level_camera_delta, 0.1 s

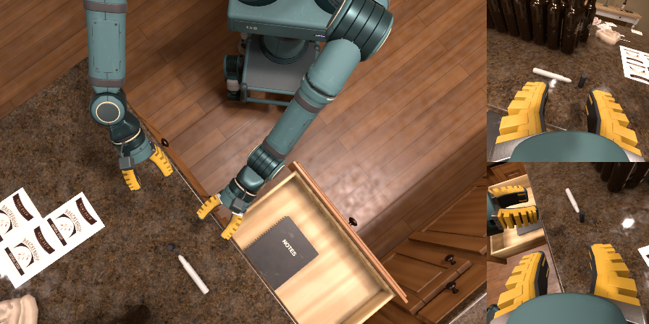R -207 894 67, 30 66 -69, -91 -2 -42, 51. L -64 946 -40, -61 35 -72, -76 -1 64, 48. Camera 1972, 0 99 11, 100 0 0

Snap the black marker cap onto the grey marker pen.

R498508472503505500496 L458518483500497500499
